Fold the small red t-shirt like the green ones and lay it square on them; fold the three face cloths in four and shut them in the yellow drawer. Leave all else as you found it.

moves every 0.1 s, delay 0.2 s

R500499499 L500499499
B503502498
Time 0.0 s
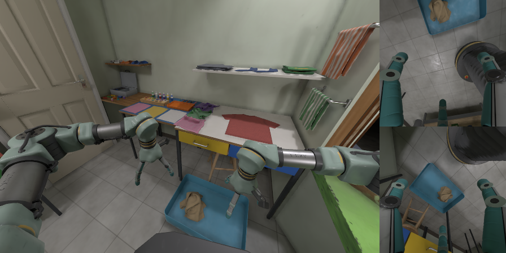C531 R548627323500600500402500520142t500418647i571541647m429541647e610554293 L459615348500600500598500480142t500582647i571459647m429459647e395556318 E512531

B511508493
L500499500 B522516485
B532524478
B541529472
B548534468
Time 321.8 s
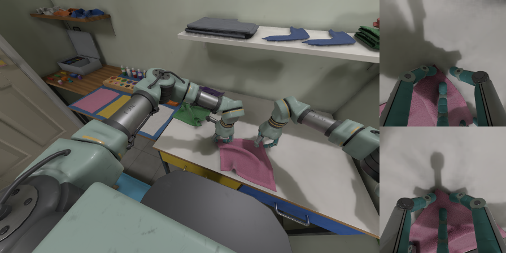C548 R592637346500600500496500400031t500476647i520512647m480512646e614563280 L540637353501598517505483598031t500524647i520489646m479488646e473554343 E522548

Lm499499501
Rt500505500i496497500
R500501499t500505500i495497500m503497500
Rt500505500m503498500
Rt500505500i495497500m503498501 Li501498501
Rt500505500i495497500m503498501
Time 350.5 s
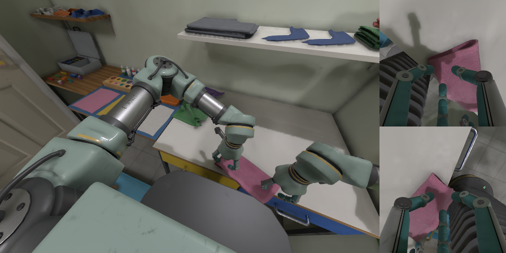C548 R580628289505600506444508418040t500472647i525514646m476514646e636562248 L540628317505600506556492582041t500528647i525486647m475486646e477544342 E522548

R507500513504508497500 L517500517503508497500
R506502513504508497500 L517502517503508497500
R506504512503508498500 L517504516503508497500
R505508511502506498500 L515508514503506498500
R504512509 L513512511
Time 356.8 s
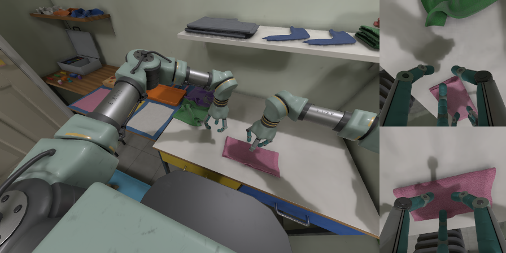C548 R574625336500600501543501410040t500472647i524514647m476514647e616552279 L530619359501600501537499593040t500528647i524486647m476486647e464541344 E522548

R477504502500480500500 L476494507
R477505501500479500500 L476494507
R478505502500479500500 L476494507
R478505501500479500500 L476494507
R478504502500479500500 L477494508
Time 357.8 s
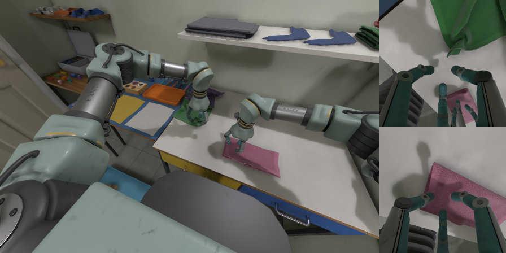C548 R555631339500600500589500455040t500472647i524514647m476514647e603553290 L509614367500600500537500593040t500528647i524486647m476486647e445537345 E522548

R497512499 L495498501
R500509499 L497498500
R500505499
Rt500500499m500499500
hold
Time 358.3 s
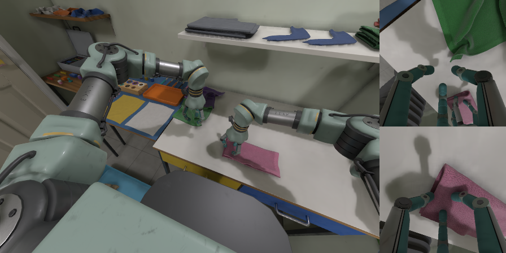C548 R552636339500600500593499462040t500472647i524514646m476515647e600556292 L505614368500600500537500593040t500528647i524486647m476486647e441537344 E522548

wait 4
Ri501500501 L501499499
hold
Rt500500501 L501498499
Ri501501501m499499500
hold
Rt500499500
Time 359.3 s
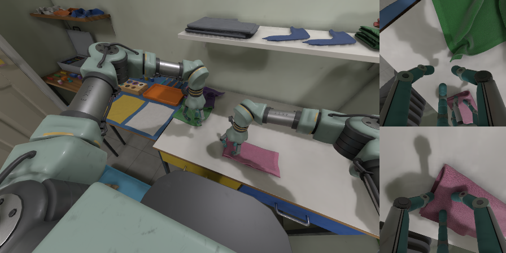C548 R552636339501600500592499462040t500472647i524514646m476514647e600556292 L505614368500600500537500593040t500528647i524486647m476486647e441537344 E522548

hold
Rt500501500i501500501
Rt500505500i496497500m504497500
hold
Rt500505500i496497500
Rt500505500i496497500m504498500
Rt500505500i496497500m504498500
Rt500505500i496497500m504498500
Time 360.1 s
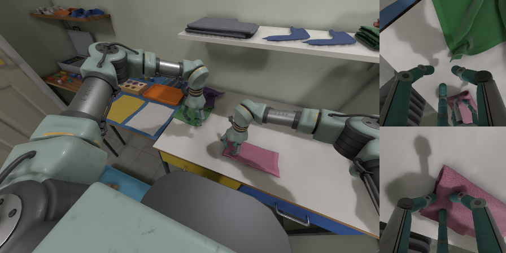C548 R552636339501600500593499462031t500477647i520512647m479512646e600556292 L505614368500600500537500593040t500528647i524486647m476486647e441537344 E522548

Rt500505500i496498500m504498500
Rt500505500i496498500m504497500
Rt500506500i496498500m504497500
Rt500506500i496498500m504497500
Rt500506499i495497500m504497500
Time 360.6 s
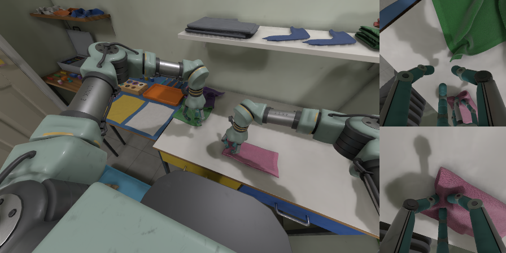C548 R552636339501600500592499462020t500484647i516509647m483510647e600556292 L505614368500600500537500593040t500528647i524486647m476486647e441537344 E522548

Rt500507499m505497500
Rt500507499i495497499m501499499
Rt500503499i498499499m502498499
Rt500511494i487492493m514492493
Rt500518489i477487486m523486486
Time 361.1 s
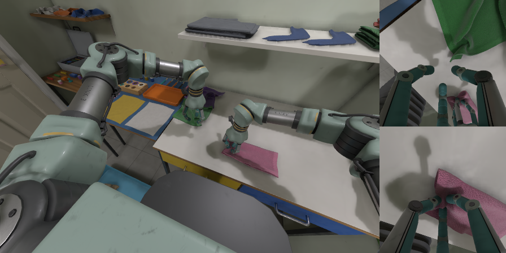C548 R552636339501600500593499462014t500489648i514508648m484509648e600556292 L505614368500600500537500593040t500528647i524486647m476486647e441537345 E522548

Rt500523485i472483479m529483480
Rt500522486i473484480m527484481
hold
Rt500521487i474484481m526485482
hold
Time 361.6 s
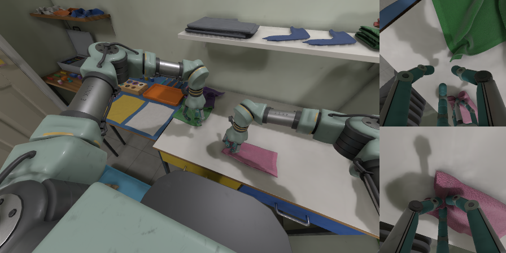C548 R552636339500600500592499462008t500492646i511508646m488508646e600556292 L505614368500600500537500593040t500528647i524486647m476486647e441537344 E522548

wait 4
R501498498
R503494497
R505488496
R507483496 L500499498
R509481495
R511482494
R513485493
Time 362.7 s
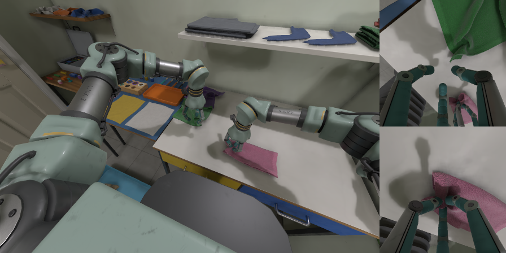C548 R554632338500600500592500462007t500492646i510507646m488508645e602554291 L505614368500600500537500593040t500528647i524486647m476486647e441537344 E522548

R515486493
R514487494
R512488494
R508491495
R506493496
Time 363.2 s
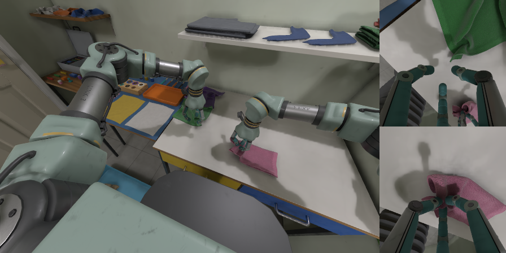C548 R559627336500600500592500462007t500492646i510507646m488508645e607549287 L505614368500600500537500593040t500528647i524486647m476486647e441537344 E522548

hold
R501498499500499500500
hold
hold
hold
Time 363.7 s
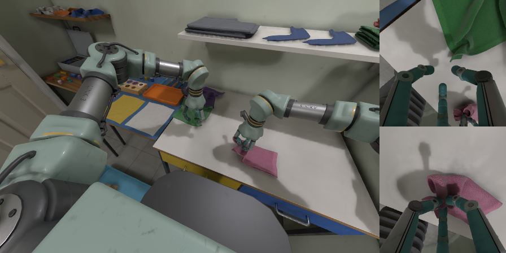C548 R562624335500600500593500462007t500492646i510507646m488508645e609547286 L505614368500600500537500593040t500528647i524486647m476486647e441537344 E522548

R504497497501500502500
R508496495503500505500
R514494492504500509500
R517493491505500511500
R519492490505500513500
R519493490505500513500
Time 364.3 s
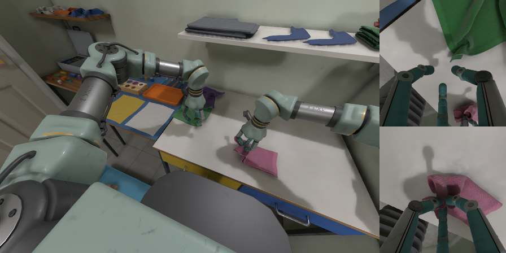C548 R564623334495600502593506463007t500492646i510507646m488507645e614548282 L505614368500600500537500593040t500528647i524486647m476486647e441537344 E522548

R519496490506500514500
R520498491506500514500
R520500490506500515500
R519501491506500515500
R519503490506500516500
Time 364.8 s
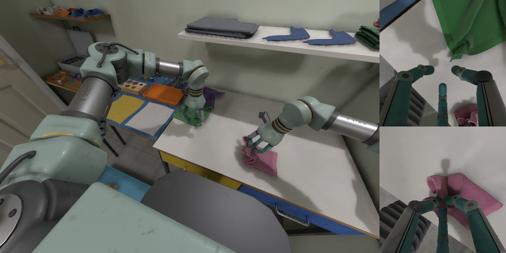C548 R572621330474596511589528464007t500491646i510507646m489507645e627554266 L505614368500600500537500593040t500528647i524486647m476486647e441537344 E522548

R518505491506500515500
R518508491506500515500
R516509492506500515500
R514510492506500513500
R512509494505501511500
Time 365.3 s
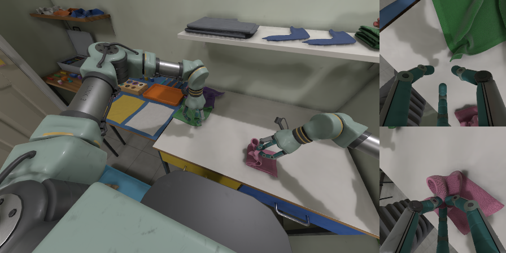C548 R580623327452586519580551468007t500491646i510507646m489507645e635562251 L505614368500600500537500593040t500528647i524486647m476486647e441537344 E522548

R508507495504501508500
R506504497503500506500
hold
hold
hold
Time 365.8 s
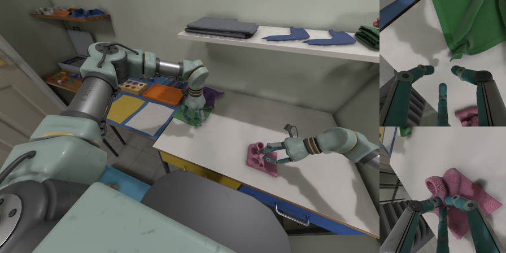C548 R585627325439575525570566472007t500491647i510507646m489507645e637569242 L505614368500600500537500593040t500528647i524486647m476486647e441537345 E522548

Rm524486483
hold
hold
R498499499
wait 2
R499498499
hold
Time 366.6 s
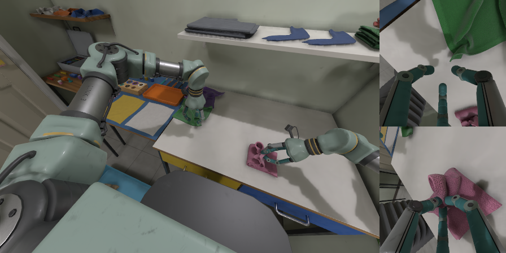C548 R585627325438574525569567472007t500491647i510507646m489507645e637570242 L505614368500600500537500593040t500528647i524486647m476486647e441537345 E522548

R499498499
R500499499
R501500498
R503502497
R505503496
R507504496
R507504496
R507504496
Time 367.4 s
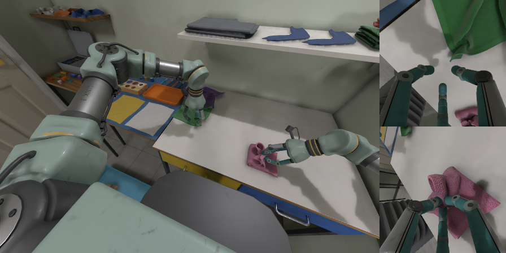C548 R587628324438574525569567472007t500491647i510507646m489507645e637570241 L505614368500600500537500593040t500528647i524486647m476486647e441537345 E522548

R506504497
R505503497
R503501498
hold
R500499499
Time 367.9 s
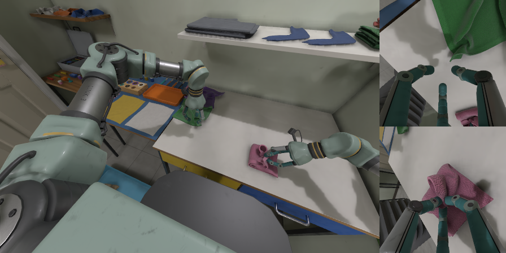C548 R590631323438574525569567472007t500491647i510507646m489507645e637571240 L505614368500600500537500593040t500528647i524486647m476486647e441537345 E522548

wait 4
R500499499
hold
hold
hold
R500498499t500521487i476485482
R502498499t500512492i484490489m515491490
R503498498t500494498i502500497m499500498
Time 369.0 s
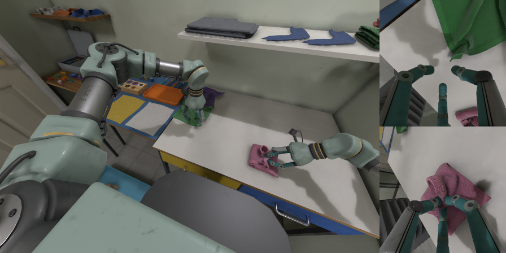C548 R591631322438574525569567472007t500491647i510507646m489507645e637571239 L505614368500600500537500593040t500528647i524486647m476486647e441537345 E522548

R503498498t500481500i514508501m487507502
R503498498t500480500i516510501m485509502
R503498498t500482501i516510502m485509502
R503498498t500493500i508504500m493505500
R502498497t500499500i502501500m498502500
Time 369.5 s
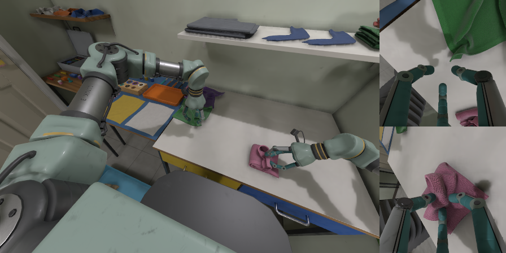C548 R592631322438574525569567472036t500473646i522513646m478512646e637571239 L505614368500600500537500593040t500528647i524486647m476486647e441537345 E522548

R501498498m501500500
Rt500504499i495497499m505497499
Rt500509497i488493496m512493496
Rt500512496i484491494m516491494
Rt500508498i490494496m510494496
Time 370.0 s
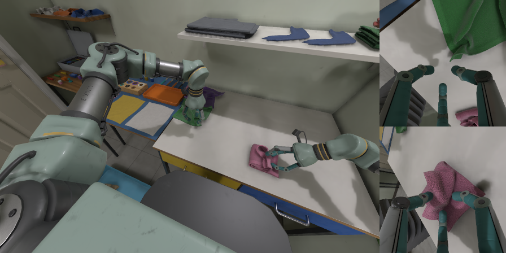C548 R594631321438574525569567472041t500471646i525514646m476514646e638570238 L505614368500600500537500593040t500528647i524486647m476486647e441537345 E522548

Rt500503500i497499500m502498500
Rt500499502i503502503m497501503
Rt500498502i504502503m496502503
Ri503502502m497502502
hold
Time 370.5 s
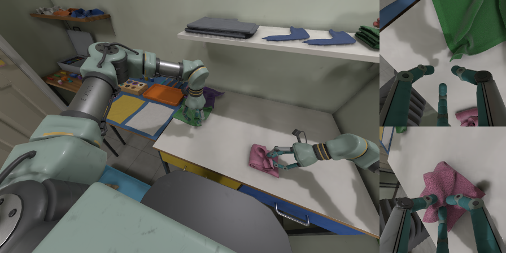C548 R594631321438574525569567472021t500479645i515509644m485508644e638570238 L505614368500600500537500593040t500528647i524486647m476486647e441537345 E522548

Ri502501501m498501501
Rt500499501
R500497498i502501501m498501501
R503496497
R507493496
R511491495
R512489494499500499500t500493500i507504501m493504501
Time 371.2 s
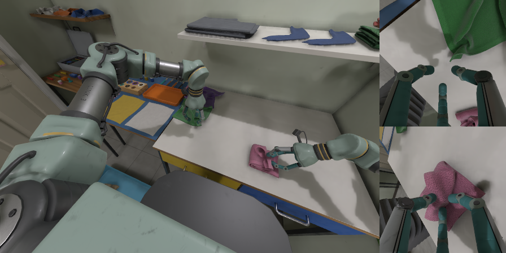C548 R594630321438574525569567472027t500477646i518511646m482510646e638570237 L505614368500600500537500593040t500528647i524486647m476486647e441537345 E522548

R512487494499500498500
R509485495498500495500
R507484496497500491500m497502500
R505482497495500488500
R504481497494500487500
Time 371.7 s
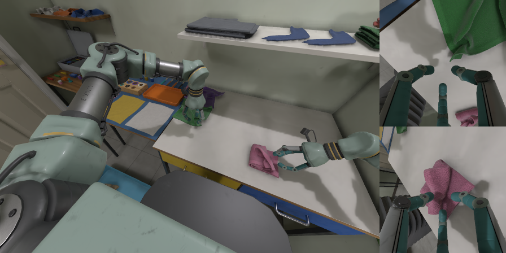C548 R599626319440576524571565472041t500471646i525514647m476514647e639567235 L505614368500600500537500593040t500528647i524486647m476486647e441537345 E522548

R503481498495500488500
R502483498496500489500
R502487498496500491500
R501490498497500493500
R501493499498500496500
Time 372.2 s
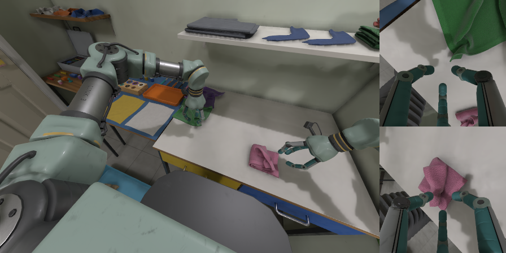C548 R602619318455587518581549467043t500470646i525515647m474515647e640559237 L505614368500600500537500593040t500528647i524486647m476486647e441537345 E522548

hold
hold
hold
R498498500500500499500t500496500i504502500m496502500 L503499495t500504500i504498500m496498500
Rt500487500i511506500m489506500 L507499490t500512500i511494500m489494500
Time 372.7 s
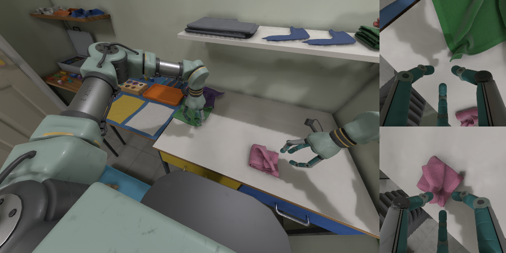C548 R603616317461591516584542466043t500470646i525515647m474515647e639556239 L505614368500600500537500593040t500528647i524486647m476486647e441537345 E522548

R497497500500499498500t500480500i518510500m482510500 L512500483t500520500i518490500m482490500
R498497500500498497500t500475500i523513500m478513500 L515500480t500525500i523487500m478487500
R497497501500498497500t500475500i525514500m476514500 L517500477t500527500i525486500m476486500
R497497502500498497500t500473500i525515499m475515499 L518500477t500526500i525485500m475485500
R497496501499498497500t500478501i520512500m480512500 L517500476t500527500i521488500m479488500
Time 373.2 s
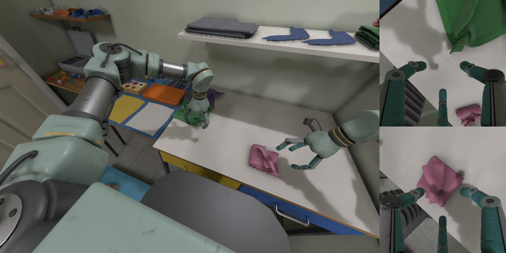C548 R603616318462591515585541467079t500451647i541523647m459523647e639555240 L509614364500600500537500593076t500547647i539477647m460477647e443537345 E522548

R497496501499498497500t500484500i515509499m485509499 L517500477t500518500i516490499m483490499
R497497501499498497500 L517500477t500508500
R497497501500498497500t500496499 L517501477t500503499
R497497501500498497500 L517501476
R497496501500498497500 L517500476t500501499
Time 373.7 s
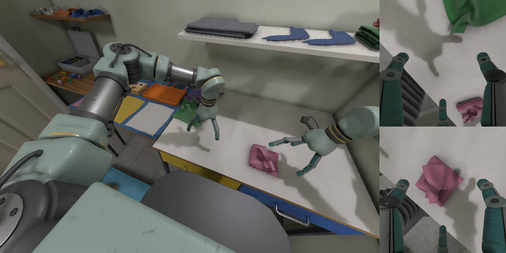C548 R602615319467593513588536469142t500420647i571541647m430541646e638554242 L519615352500600500537500593142t500581647i571459647m429459646e450537345 E522548

R497497501500499497500 L518499477e519500499
R497497501500499497500 L518500477e521498498
R497497501499498497500 L517500477e521500498
R497497501499498497500 L517500477
R497496502500498497500 L517500477
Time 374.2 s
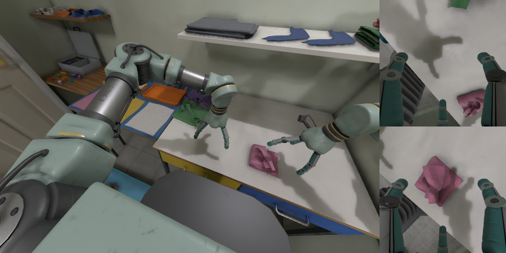C548 R601615319470595512590532471142t500418646i571541647m429541646e638553244 L526615343500600500537500593142t500582646i571459647m429459646e458537345 E522548

R497497501500498497500 L517501477
R497497501500498497500 L517501477
R497497502499498497500 L517500477
R496497503499498496500 L517501477
R495498504499497496500 L517502477
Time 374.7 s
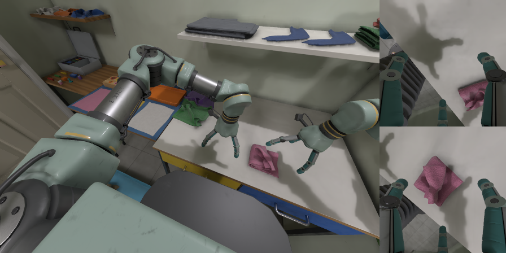C548 R600614320475596511593527474142t500418646i571541647m429541646e637551247 L536616332500600500537500593142t500582646i571459647m429459646e468538344 E522548

R494499505499496495500 L517504478
R494500506499495495500 L517504478
R493500506499495495500 L517504478
R493500506498496495500 L517504478
R493500507498496494500 L517504477
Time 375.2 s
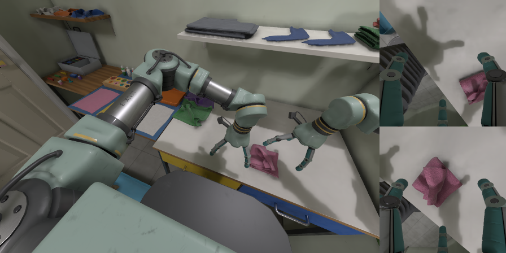C548 R599614322480598508595521479142t500418646i571541647m429541646e635549252 L543618323500600500537500593142t500582646i571459647m429459646e478540341 E522548

R493500507499495494500 L517505477
R493500507499495494500 L517505478
R493500506499495495500 L517504478
R493501506498496495500 L518504478
R493501506498496495500 L517504477
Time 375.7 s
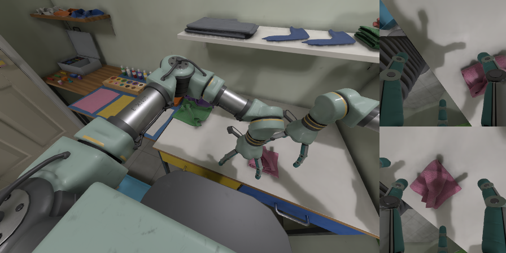C548 R596615326489599504598512486142t500418646i571541647m429541646e631547259 L552621312500600500537500593142t500582646i571459647m429459646e489542337 E522548

R493500507499495494500 L517505478
R493500507499495494500 L516505479
R493501506499495495500 L515508481
R493502505499496496500 L514511483
R493503504 L511516487
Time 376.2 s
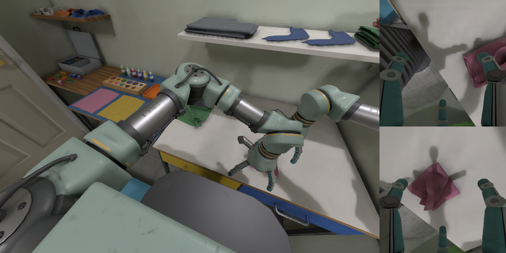C548 R594616329496600501600504493142t500418646i571541647m429541646e627545265 L560623303500600500537500593142t500582646i571459647m429459646e499545332 E522548

R493503503 L509519491
R493504502 L506520494
R494503501 L504519496
R495502500 L502514498
R496500500500500499500 L501510499
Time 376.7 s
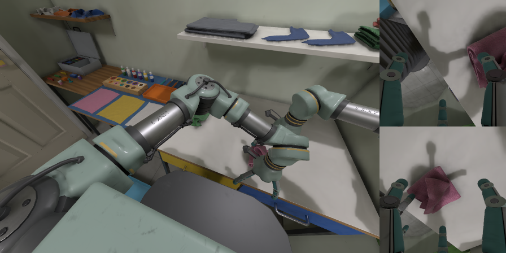C548 R591618331500600500600500496142t500418646i571541647m429541646e624546269 L566632297500600500537500593142t500582646i571459647m429459646e506551328 E522548

R497500500
Lt500500501
R500499500500500500500
L499500499t500499501
hold
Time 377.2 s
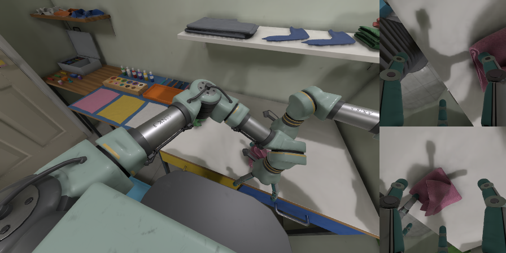C548 R590619331500600500600500496142t500418646i571541647m429541646e624546271 L567635297500600501537499593142t500583646i571459647m429459646e507555327 E522548

R499499499
R499502499 Lt500498500
R498507499
R499512499
R499516499 Lt500498501
R499518499
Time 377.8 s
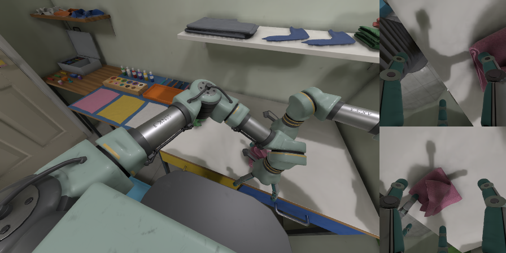C548 R591620331500600500600500496142t500418646i571541647m429541646e624547271 L567635297500600501537499593142t500583646i571459647m429459646e507555327 E522548

R499519500
R499517500 Lt500497501
R499514499
R498510499
R498507499
